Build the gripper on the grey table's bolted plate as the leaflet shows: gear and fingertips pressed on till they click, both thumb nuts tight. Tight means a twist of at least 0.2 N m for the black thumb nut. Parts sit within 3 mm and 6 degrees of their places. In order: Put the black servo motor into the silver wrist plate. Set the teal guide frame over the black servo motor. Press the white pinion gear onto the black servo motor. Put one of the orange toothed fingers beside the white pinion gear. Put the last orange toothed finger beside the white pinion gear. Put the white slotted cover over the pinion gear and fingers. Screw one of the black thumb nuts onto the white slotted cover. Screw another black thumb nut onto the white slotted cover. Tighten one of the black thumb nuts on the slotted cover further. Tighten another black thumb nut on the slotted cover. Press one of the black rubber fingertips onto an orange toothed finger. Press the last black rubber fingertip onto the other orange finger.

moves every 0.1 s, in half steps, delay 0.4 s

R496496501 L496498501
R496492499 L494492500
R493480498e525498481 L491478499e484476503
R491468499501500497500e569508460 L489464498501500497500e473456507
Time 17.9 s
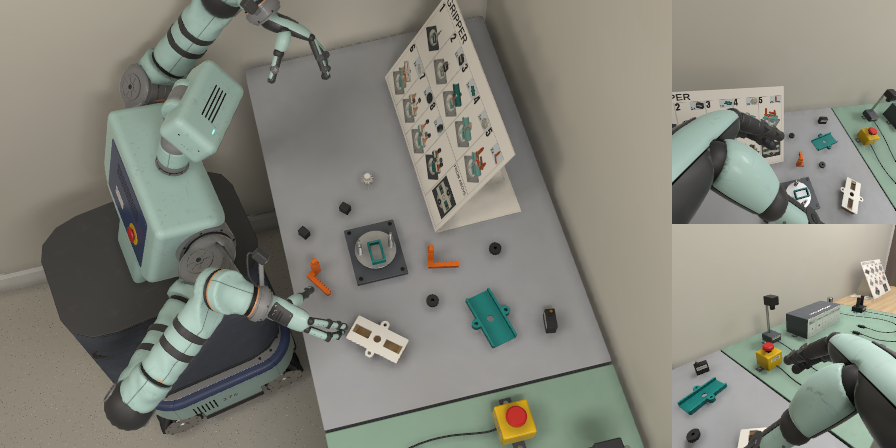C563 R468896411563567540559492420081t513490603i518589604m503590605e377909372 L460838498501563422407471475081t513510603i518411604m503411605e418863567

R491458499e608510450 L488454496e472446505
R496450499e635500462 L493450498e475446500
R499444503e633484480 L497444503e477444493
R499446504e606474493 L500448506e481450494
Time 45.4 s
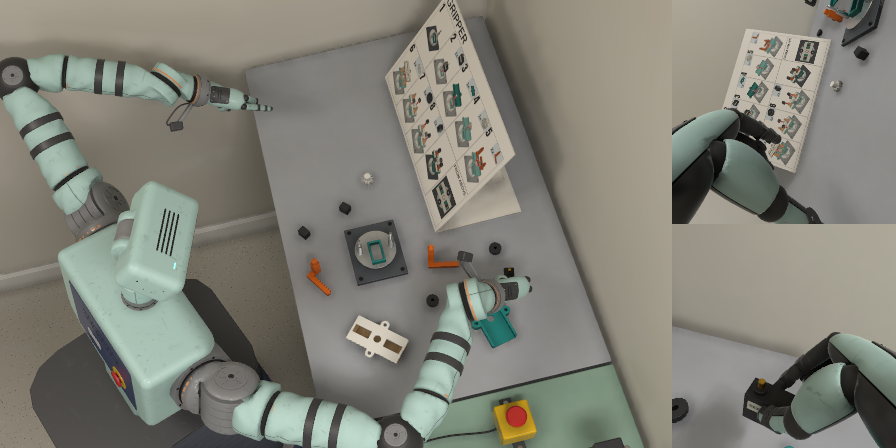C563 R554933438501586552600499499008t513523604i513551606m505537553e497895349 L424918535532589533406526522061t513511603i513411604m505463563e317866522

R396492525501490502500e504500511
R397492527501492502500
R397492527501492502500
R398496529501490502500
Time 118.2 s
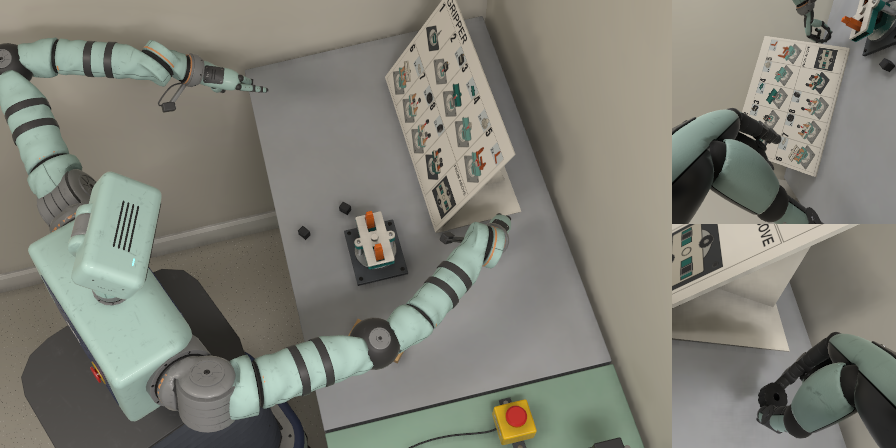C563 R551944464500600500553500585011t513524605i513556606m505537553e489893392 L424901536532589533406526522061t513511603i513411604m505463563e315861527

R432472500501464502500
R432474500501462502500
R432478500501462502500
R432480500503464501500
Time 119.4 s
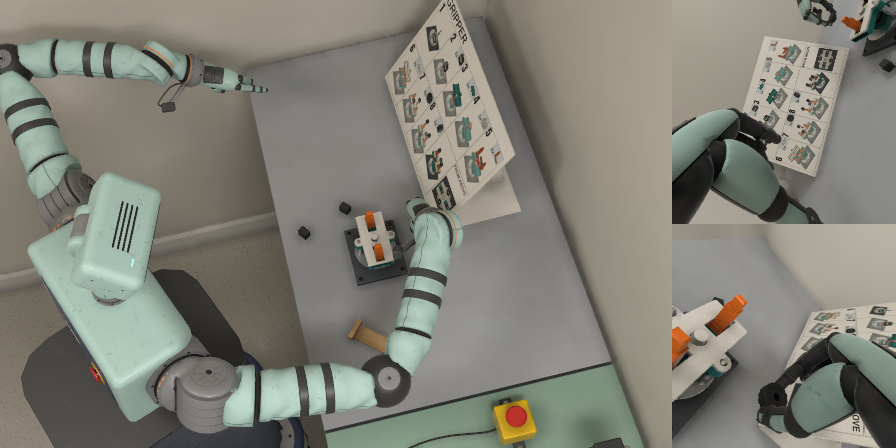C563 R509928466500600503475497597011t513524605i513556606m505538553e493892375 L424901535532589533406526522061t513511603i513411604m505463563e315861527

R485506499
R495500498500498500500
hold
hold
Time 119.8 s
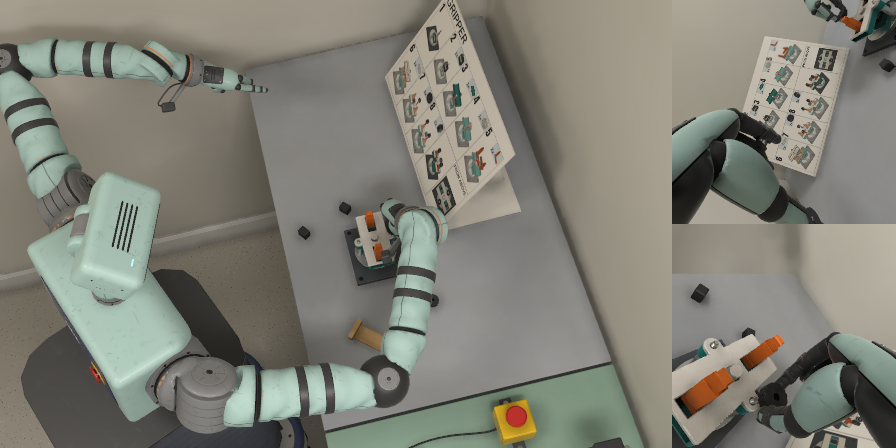C563 R499929466499600504456496590011t513524605i513556606m505538553e492894375 L424901535532589533406526522061t513511603i513411604m505463563e315861527

hold
hold
R501498497
hold
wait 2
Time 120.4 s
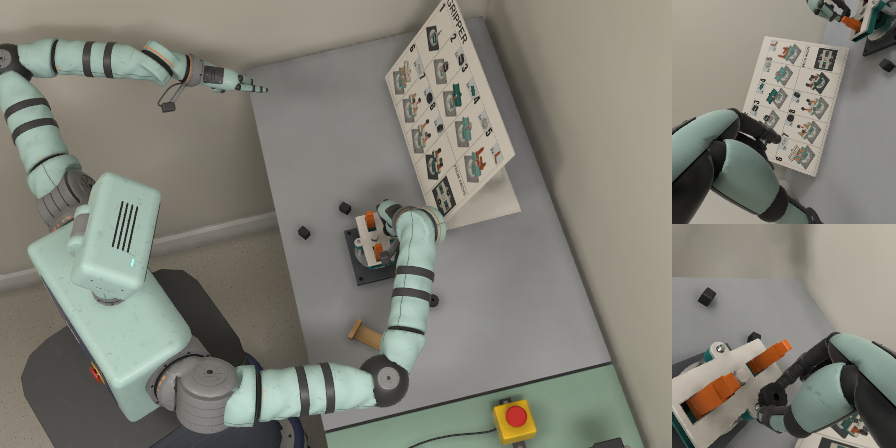C563 R497930466498600504454496588011t513524605i513556606m505538553e492895376 L424901535532589533406526522061t513511603i513411604m505463563e315861527

R500500500497500499500
R502504499
R500506500
R497506499
R499504496
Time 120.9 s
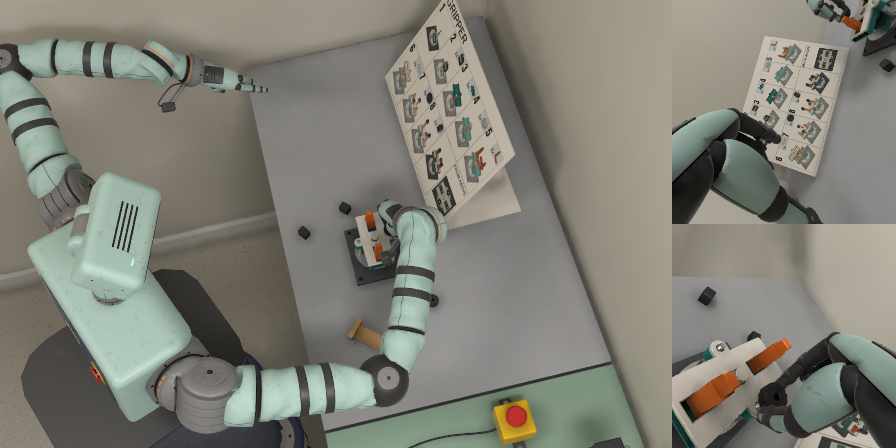C563 R498930466498600504454496588011t513524605i513556606m505538553e492895376 L424901535532589533406526522061t513511603i513411604m505463563e315861527

R499502496
R499502498
R499502498
hold
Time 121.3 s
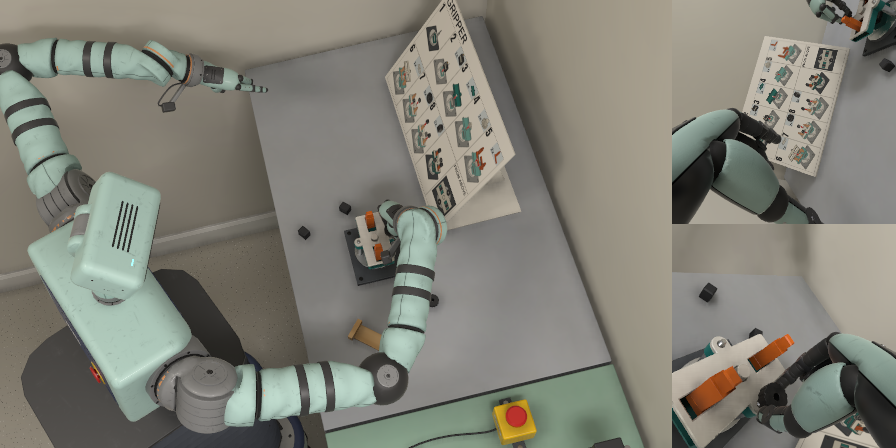C563 R498932467499600502454497589011t513524605i513556606m505538553e492896377 L424901535532589533406526522061t513511603i513411604m505463563e315861527

hold
R499498498497500499500t501511497i502488497
R497498499495508498500i502488496
R497500499496546499500
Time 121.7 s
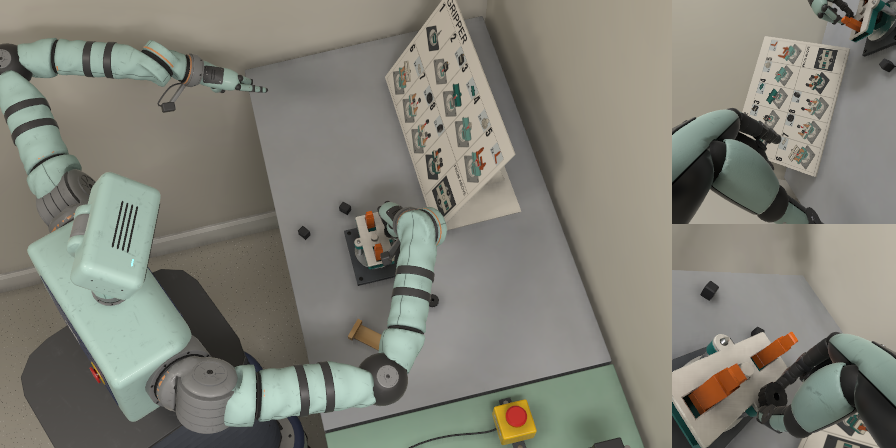C563 R498933467499600502454497589011t513524605i513556606m505538553e492896377 L424901535532589533406526522061t513511603i513411604m505463563e315861527

R499498498497586499500
R499498496502604499500t501513496
R499498496502608499500
R499498498502608499500
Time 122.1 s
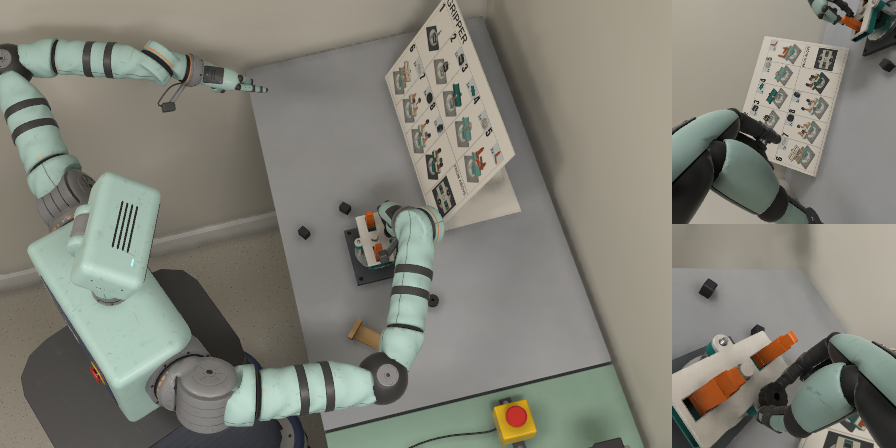C563 R498933467500600499468501595011t513523605i513555605m505538553e492895375 L424901536532589533406526522061t513511603i513411604m505463563e315861527

R500498500502608499500
R499498498502608499500
R499498498500608500500
R499498498499608498500
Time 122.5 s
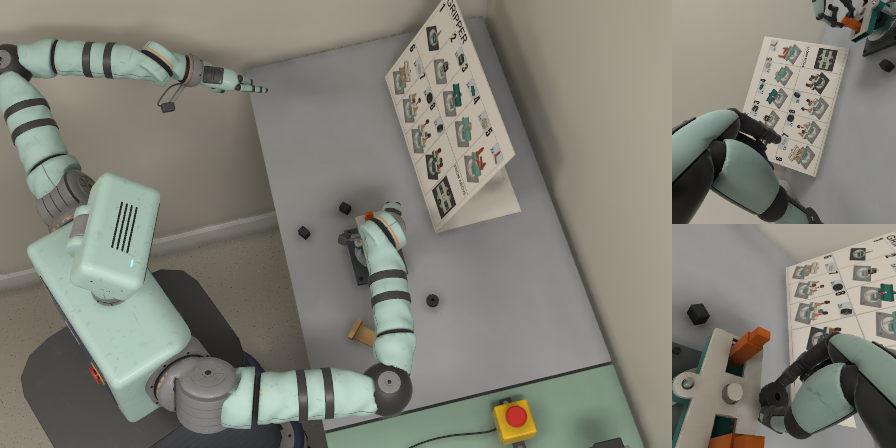C563 R498933467500600499537501593010t512524604i513556605m505538553e494890371 L423900535532589533406526522061t513511603i513411604m505463563e315861527

R499496498499600496500
R499494498499562498500t503512497
R501494497497522499500
R501492496
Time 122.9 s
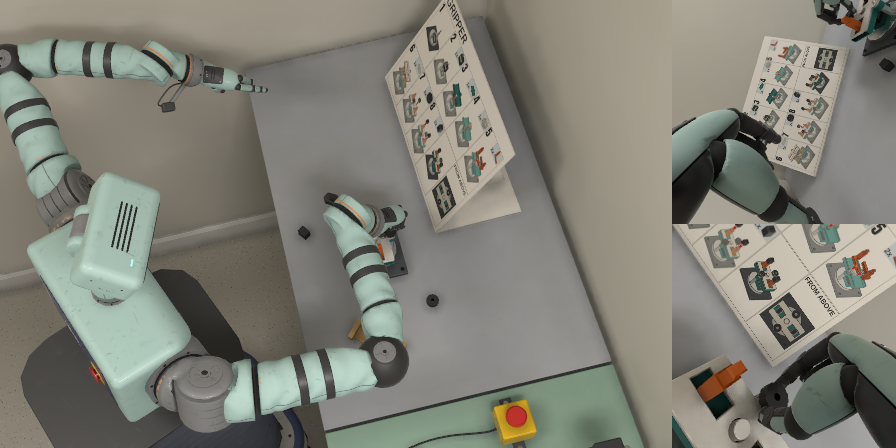C563 R498933467498600501593501535010t512524604i513556605m505538553e493887382 L424901535532589533406526522061t513511603i513411604m505463563e315862527

R501490497
hold
R499492498
hold
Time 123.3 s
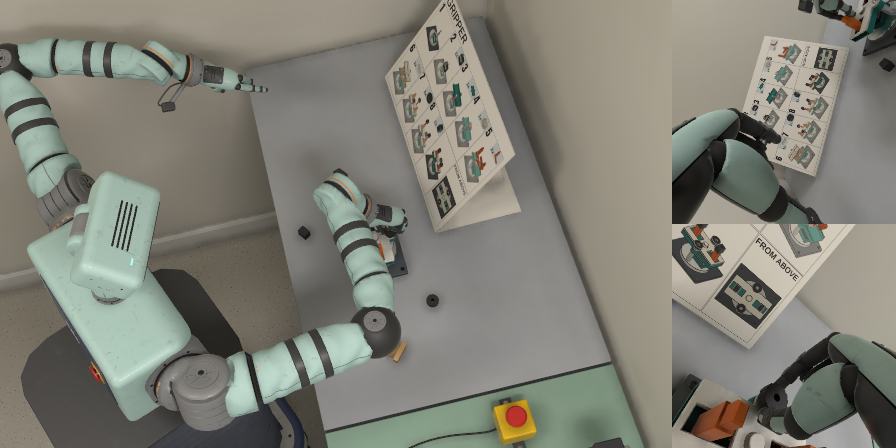C563 R498933467500600500600500498011t513523604i513555605m505538553e490882393 L424901536532589533406526522061t513511603i513411604m505463563e315862527

hold
R499496498t501507499i500495499
R499498498t501500500i500501500
R499498498t500499500
R499498498500494500500t500499500i500501500
R499498498500470500500t500498500i500502500
R499498496501448502500t500497500i500503500
R501498496503440501500i500502500
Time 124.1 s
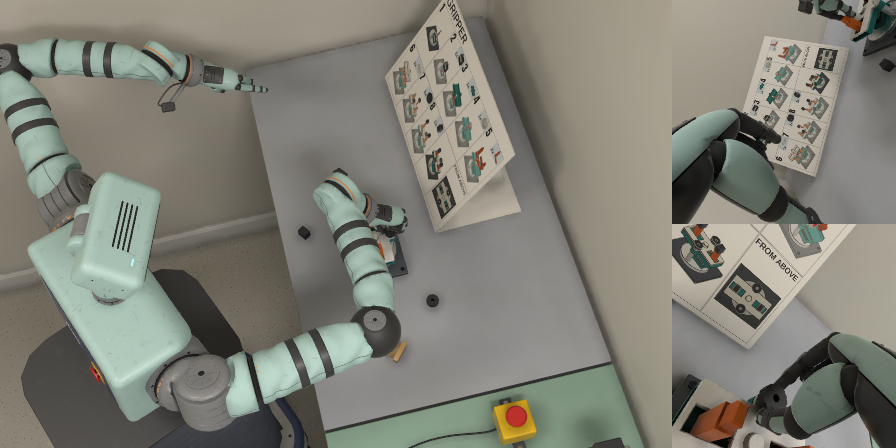C563 R498933467500600500600500499012t513522605i513556605m505538553e490882394 L424900535532589533406526522061t513511603i513411604m505463563e315861527

R501498496502442499500m500499504
R506498500500462500500i500501500m500500505
R510498505m500500505
R506498513i500501500m500500505
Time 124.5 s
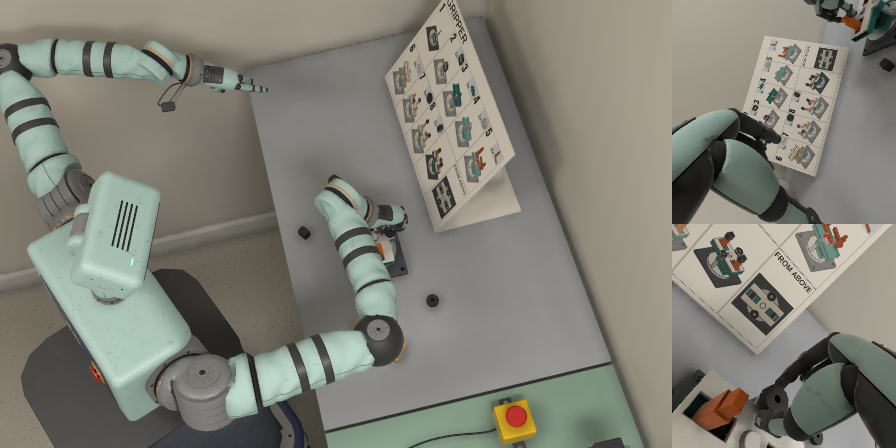C563 R498933467500600499598500520016t513520605i513558605m505538553e491885389 L424901536532589533406526522061t513511603i513411604m505463563e315861527

R502498518m500499504
R506498519t501505499
R514496516t502507499
R520496510
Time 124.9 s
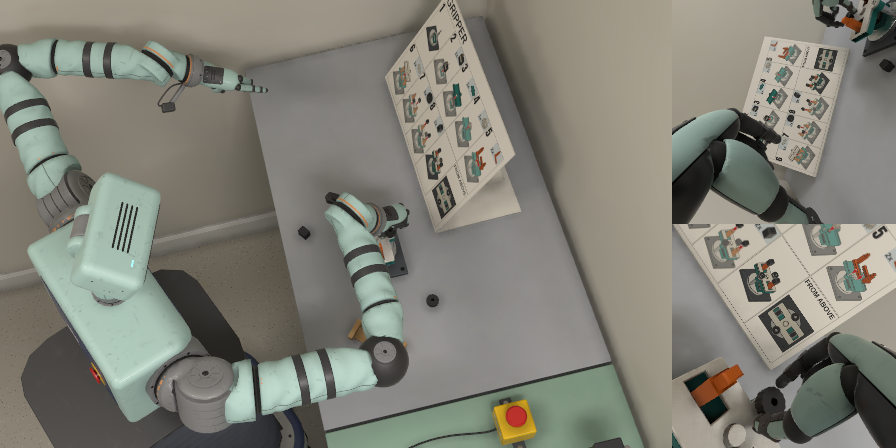C563 R499933468500600499588500547021t512514605i513560605m505537558e492888384 L424900535532589533406526522061t513511603i513411604m505463563e315861527

R524498502t500511498
R525498492t498511498
R521496482t496508498
R512496475t494505499
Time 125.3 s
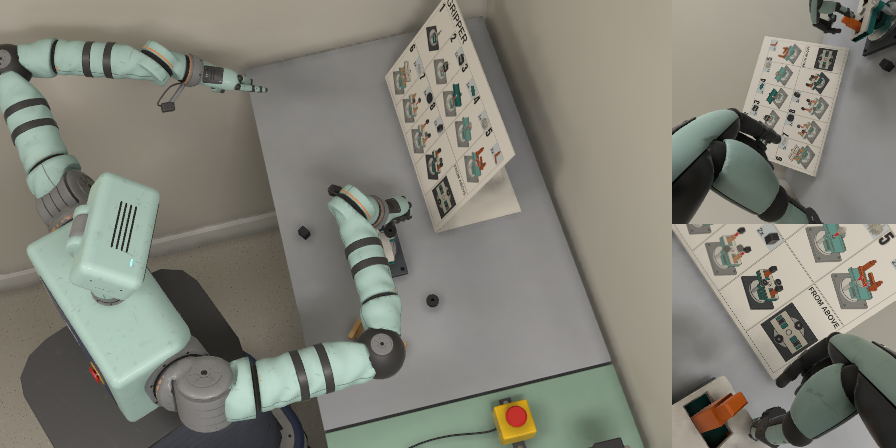C563 R501933472499600499589501547024t515512605i513560605m505536561e491888387 L423901536532589533406526522061t513511603i513411604m505463563e315862527

R502498470t493500500
R493498473t495497501
R483498481t496494502
R479498488t498493502
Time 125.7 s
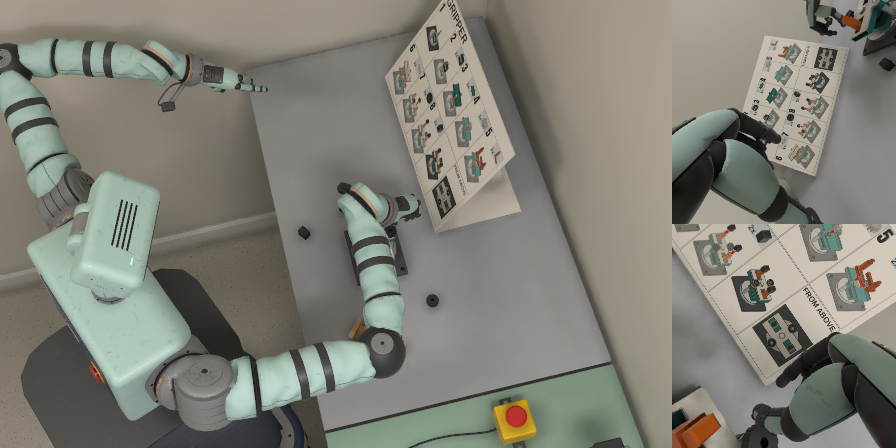C563 R505933472500600499589501546012t517523603i513560605m505536561e492888386 L424901536532589533406526522061t513511603i513411604m505463563e315862527

R477498495t501491502
R476498504t502491501
R479498512t504492501
R485498518t506494501
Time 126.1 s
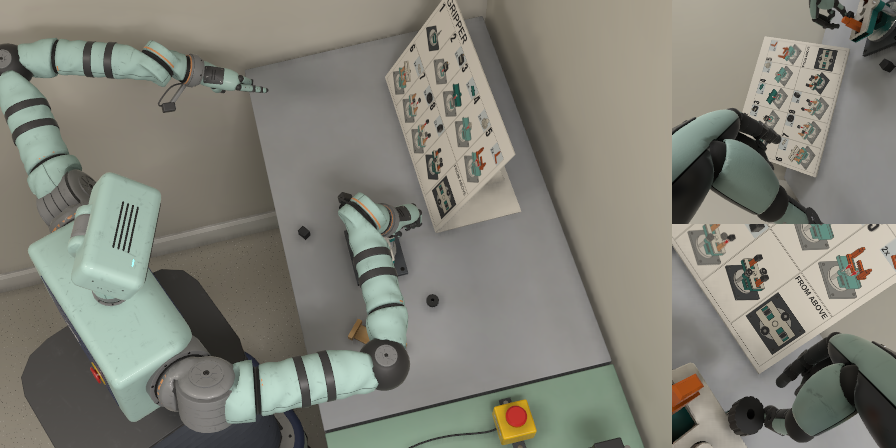C563 R505933467500600500589500546010t510526603i513560605m505536561e493888381 L424900535532589533406526522061t513511603i513411604m505463563e315861527

R493498522t508498501
R503498522
R512496517t507504500
R518496511t504506500
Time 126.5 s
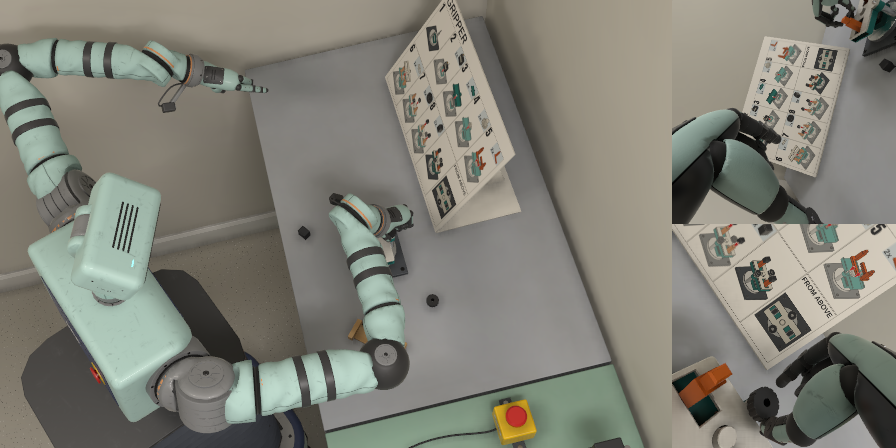C563 R500933467500600500589500547019t507516604i513560605m505536561e492888382 L424900535532589533406526522061t513511603i513411604m505463563e315861527

R522496503t501507499
R523496492t499508499
R521498482t497508499
R514498474t494507499e507494478
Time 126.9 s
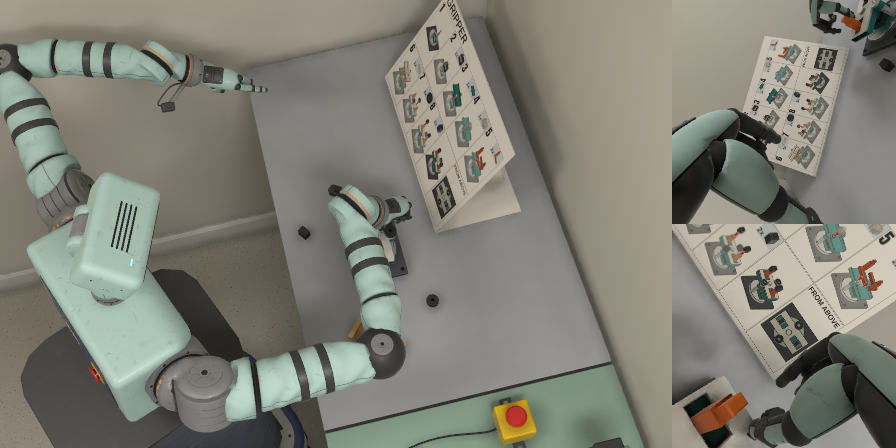C563 R501933472500600499589501546024t515511605i513560605m505536561e491888386 L423901536532589533406526522061t513511603i513411604m505463563e315862527

R505498471t492503500
R494500470t491498501
R483500474t491494501
R475500483t492490501
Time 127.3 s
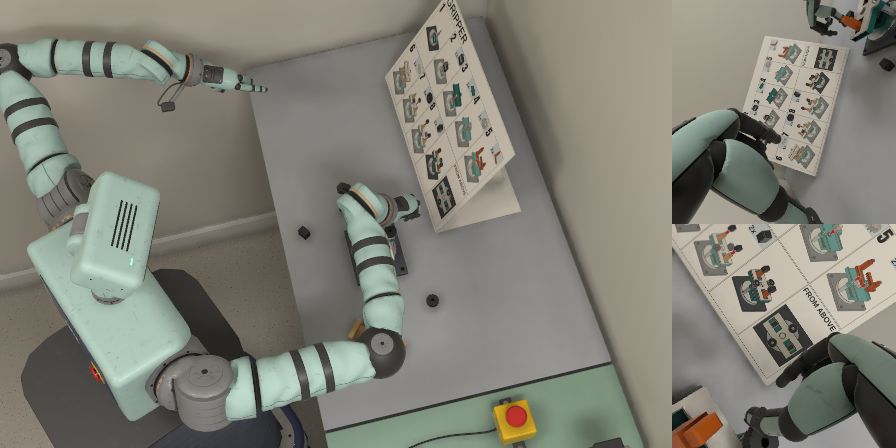C563 R505933472500600500589500546017t521519604i513560605m505536561e492888386 L423901536532589533406526522061t513511603i513411604m505463563e315861527

R473500495t495488502
R476500504t499487502
R479498512t502489502
R485498518t505492501
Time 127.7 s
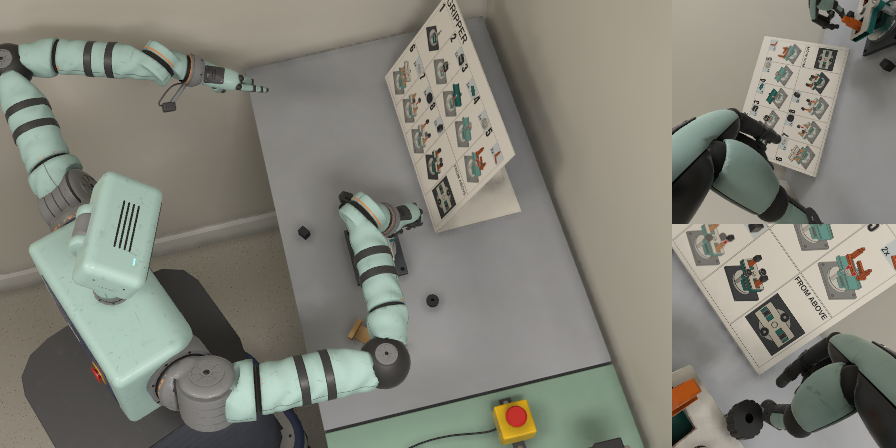C563 R505933467500600500589500546007t513528603i513560605m505536561e493887381 L424901535532589533406526522061t513511603i513411604m505463563e315861527

R492498520t507496501
R502498518t508500500
R510496518502500499500t508504500
R517496511t506507500
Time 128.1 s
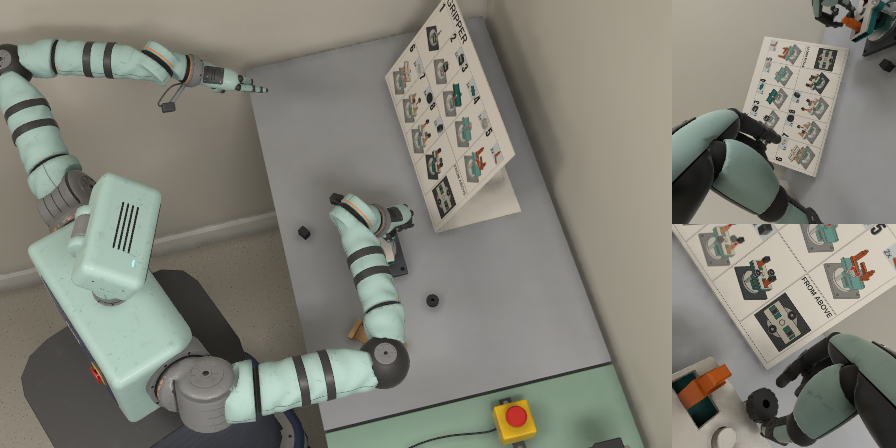C563 R501933467500600500589500546020t505516604i513560605m505536561e493887382 L424900535532589533406526522061t513511603i513411604m505463563e315861527

R522498503t504510499
R523498492t501512499
R522498484t498512499
R515498476t495511499
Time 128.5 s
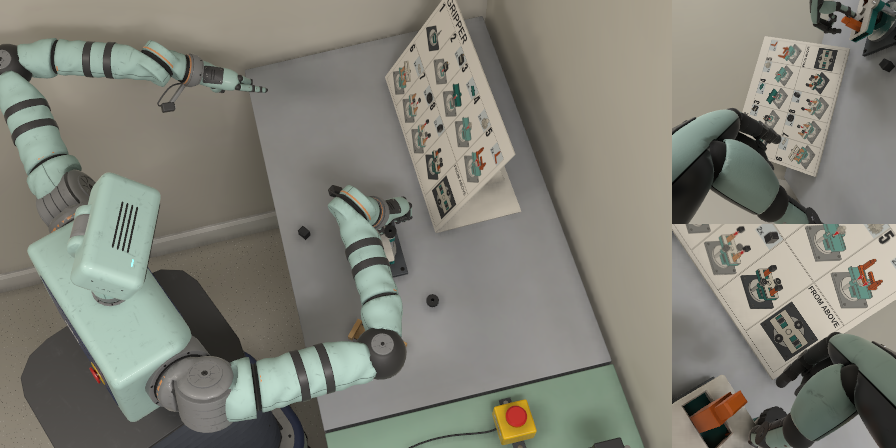C563 R501933472500600500589500546028t512508605i513560605m505536561e492888386 L423901535532589533406526522061t513511603i513411604m505463563e315861527

R506498468
R495500468t492501500
R485500474t491496501
R476500485t491492502
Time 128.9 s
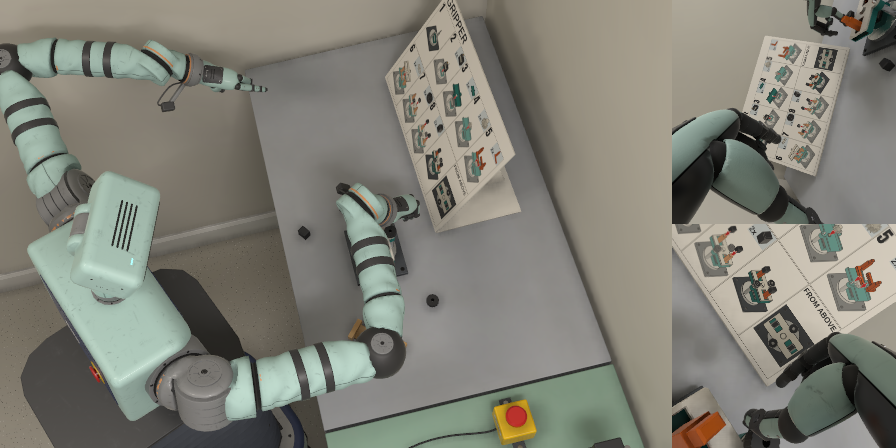C563 R505933472500600500589500546016t521520604i513560605m505536561e492888384 L423901536532589533406526522061t513511603i513411604m505463563e315862527

R473500495t494489502
R473500503t498487502
R476500510t502487502
R482500517t505489502
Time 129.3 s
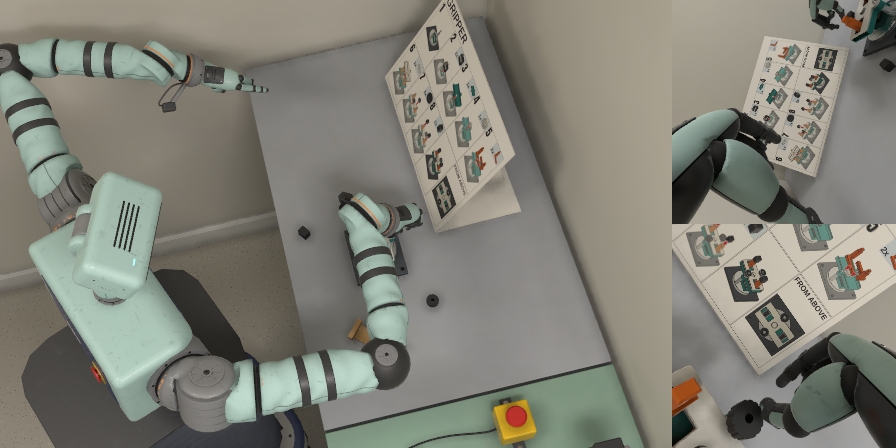C563 R505933467500600501589500546006t512529602i513560605m505536561e493888381 L424900535532589533406526522061t513511603i513411604m505463563e315861527

R493498522t508494501
R503498520t509498501
R510498518t509503500
R518498511t507506500
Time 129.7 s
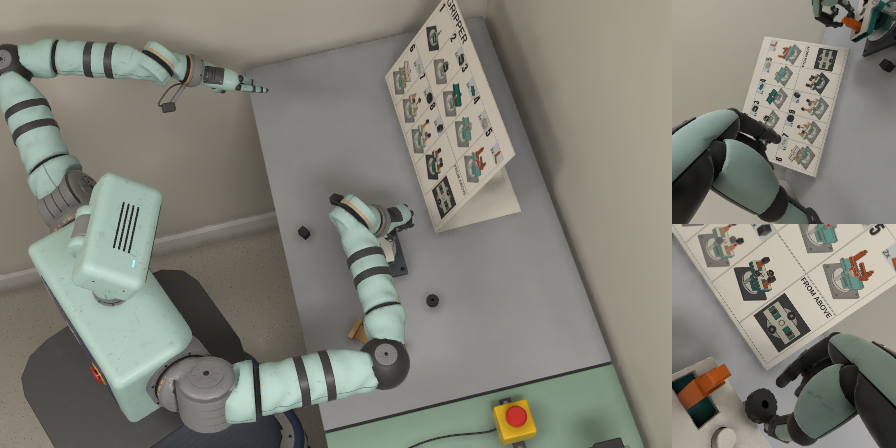C563 R501933467500600500589500546018t504518604i513560605m505536561e493888382 L424900535532589533406526522061t513511603i513411604m505463563e315861527

R522498503t504509500
R523498492t501510499
R521498482t498511499
R514498474t496510499
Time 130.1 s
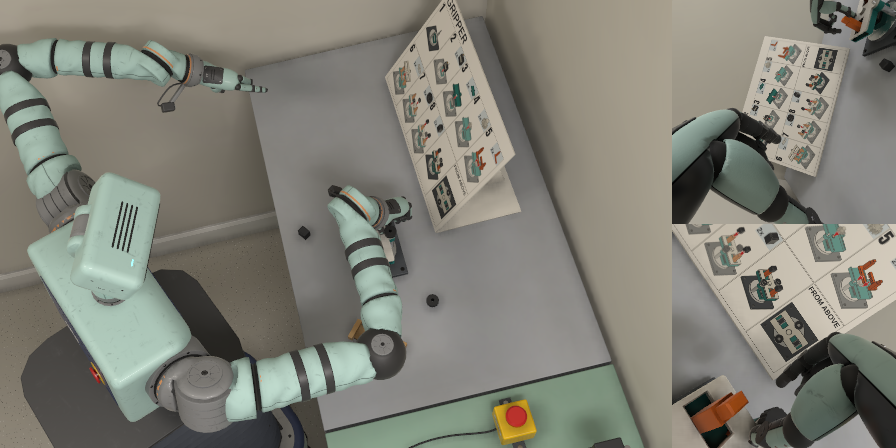C563 R501933472500600500589500546028t512508605i513560605m505536561e492888386 L423901535532589533406526522061t513511603i513411604m505463563e315862527

R504498469t492506499
R494500470t492501500
R485502474t490496501
R477500482t491491502
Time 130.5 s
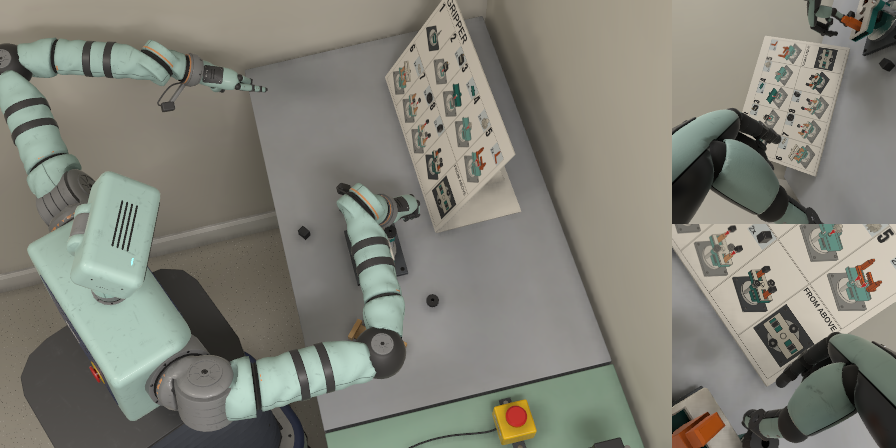C563 R505933472500600500589500546019t522517604i513560605m505536561e492888386 L423901536532589533406526522061t513511603i513411604m505463563e315862527

R472500493t493488502
R473500503t497486502
R477500508t501486502
R484500508t505489502
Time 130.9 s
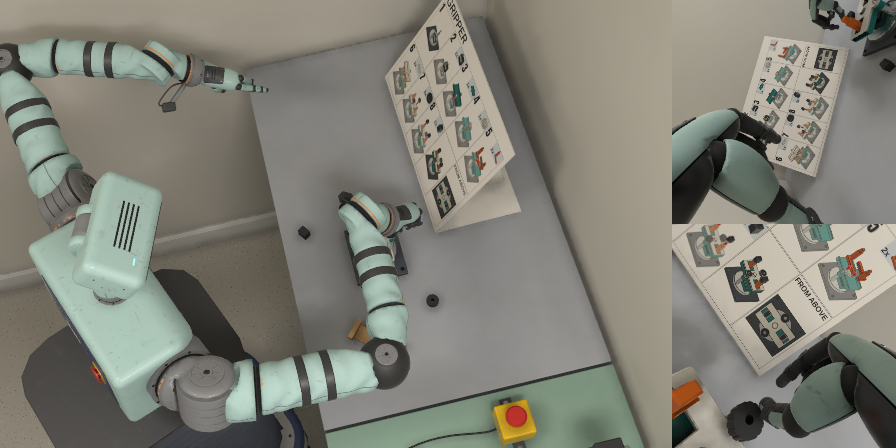C563 R505933467500600501589500546006t515529602i513560605m505536561e493888381 L424901535532589533406526522061t513511603i513411604m505463563e315861527

Rt508494501
Rt507499501
Rt504504500m500500501
Rt501506500
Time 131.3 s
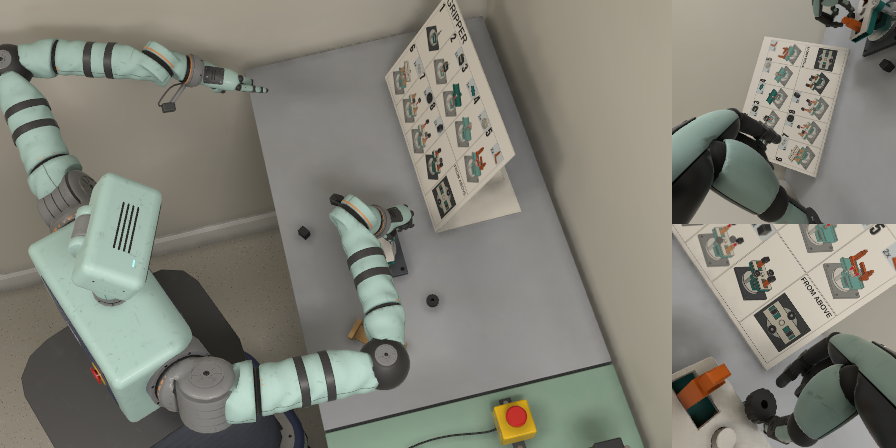C563 R500933467500600500589500546020t505515604i513560605m505536561e492888382 L424900535532589533406526522061t513511603i513411604m505463563e315861527

R498498507
R498498518t500506499
R505498520
R511498520t502508499
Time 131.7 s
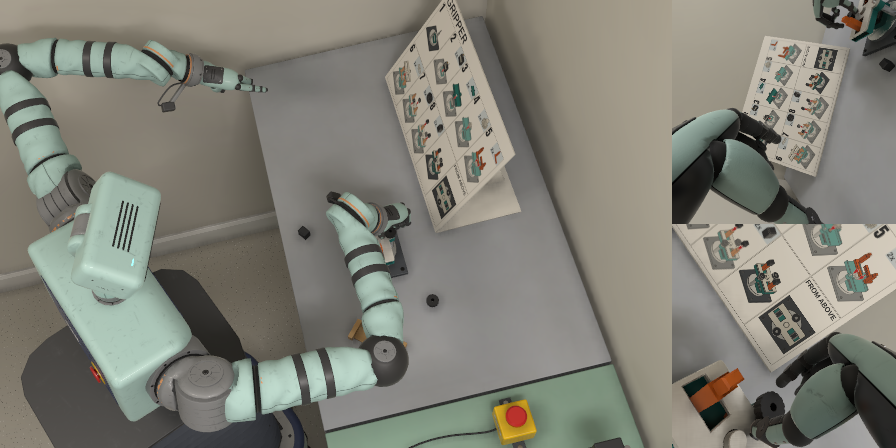C563 R500934468500600500589500546023t513513605i513560605m505536561e492888383 L424901536532589533406526522061t513511603i513411604m505463563e315861527

R506498517t502509499
R496496512t501510499
R485496494t500505499
R479496476t499499500
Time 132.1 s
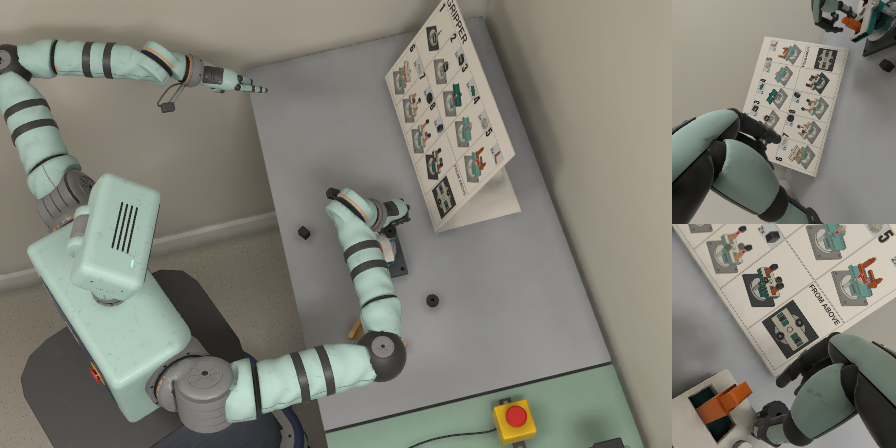C563 R500934471500600500588500547023t512513605i513560605m505536562e492889386 L423900535532589533406526522061t513511603i513411604m505463563e315862527

R488496464t499497500
R498498465
R502498476t499498500
R501498491
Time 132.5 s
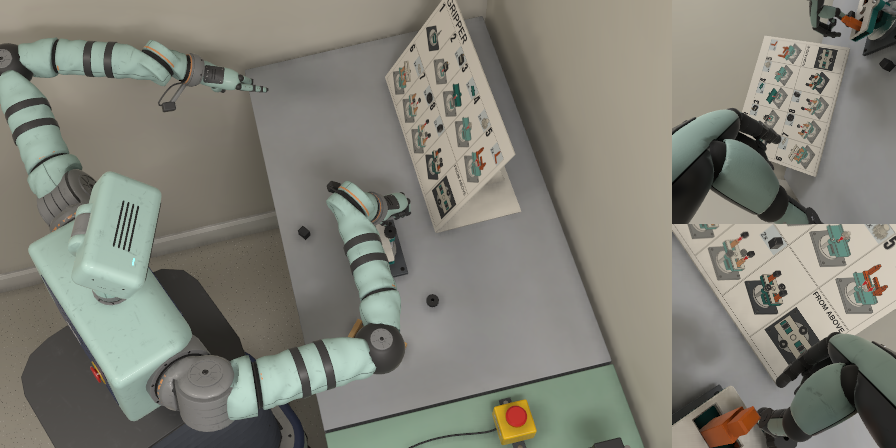C563 R499934473500600500589500546014t514522604i513560605m505536562e491889388 L424901536532589533406526522061t513511603i513411604m505463563e315861527

hold
hold
R499498496500456500500
R499498496500412500500t500504500i500496500
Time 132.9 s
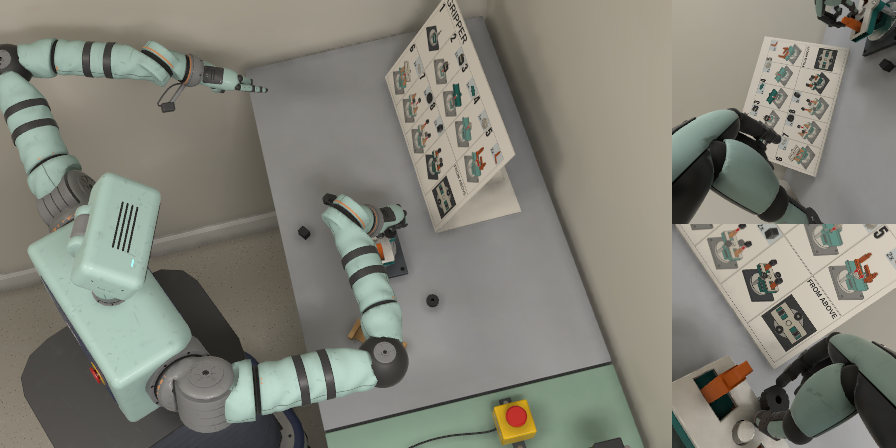C563 R498934467500600500589500546017t513519604i513560605m505536562e492888382 L424900535532589533406526522061t513511603i513411604m505463563e315861527

R501496496500400500500t500499500i500501500
R502496495500398500500t500499500i500501500
R501498497503396501500
R500498500503398501500
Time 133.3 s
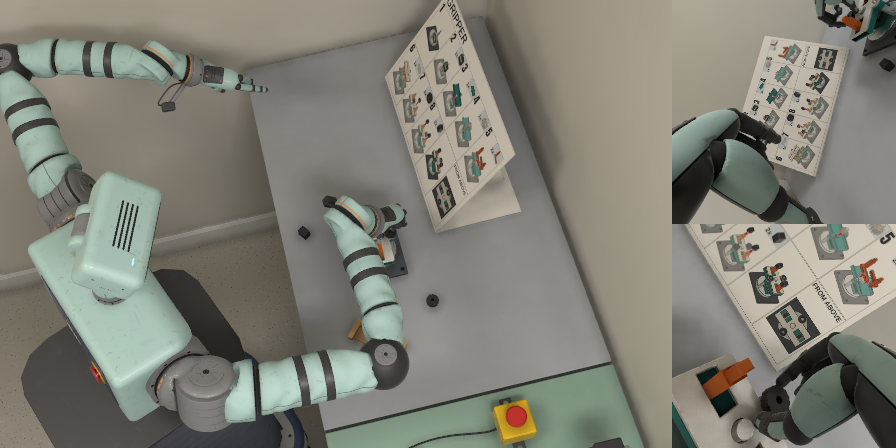C563 R498934467500600499576501565017t513519604i513560605m505536562e493890376 L423901536532589533406526522061t513511603i513411604m505463563e315861527

R500496500501398502500
R499496498503406501500t500502500i499498500
R497496499503442501500t500507500i500493500
R497496499t500501500i500499500
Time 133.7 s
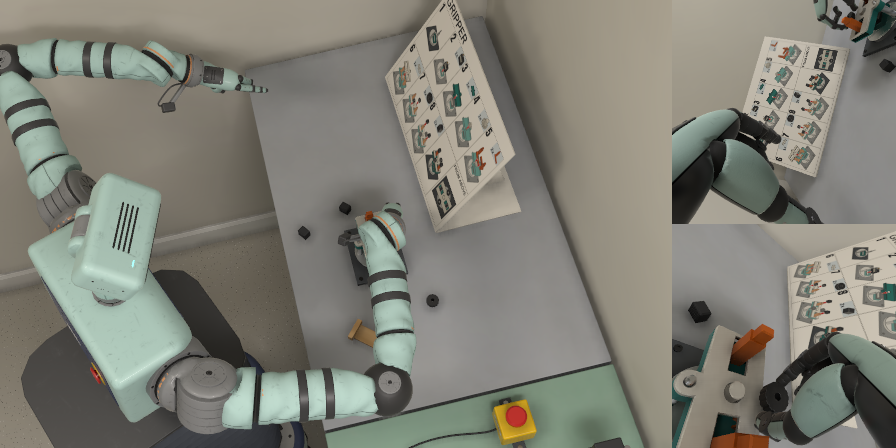C563 R498934467500600499517501599017t512518604i513560605m505536562e494892371 L424900535532589533406526522061t513511603i513411604m505463563e315861527

Rt501507499i501494499m500500499
R499496496500510500500t501513497i501489497m500500497
R499498498500548500500t501509498i501492498
R499498498500588500500t501510498i501491498m500500497
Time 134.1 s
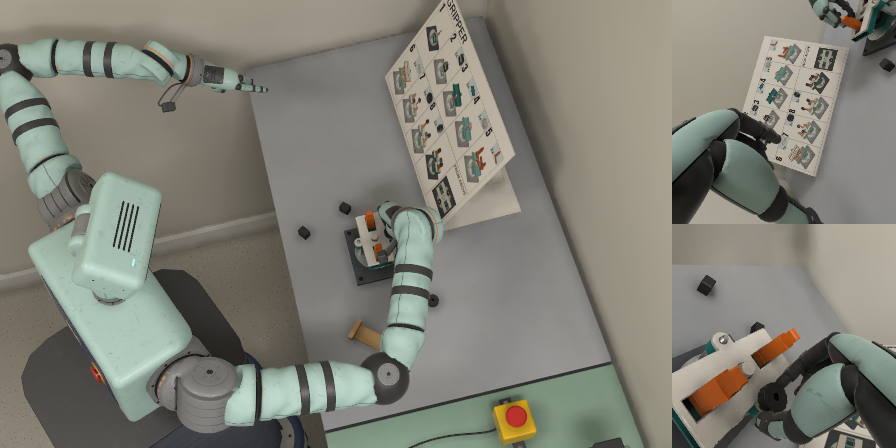C563 R498934467500600500455500589014t513520604i513558605m505536562e492894377 L424901536532589533406526522061t513511603i513411604m505463563e315861527

R497496497500604500500t501511498m500500497
R497498497500608500500t502513497i501490497
R497498499502608499500t503514496i502487496m500500497
R498498501502608499500t504515495i502485495
